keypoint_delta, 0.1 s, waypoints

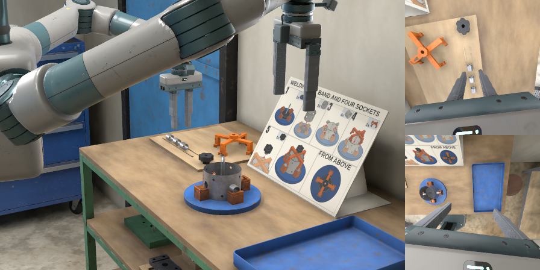R 198 388 1410, 0 100 0, 35 0 -94, 128. L -67 656 2056, 0 100 -1, -87 -1 -49, 37. Camera 751, 0 32 95, 100 0 0

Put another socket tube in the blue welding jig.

R500500500500500499500501499 L485528541500501503500500502
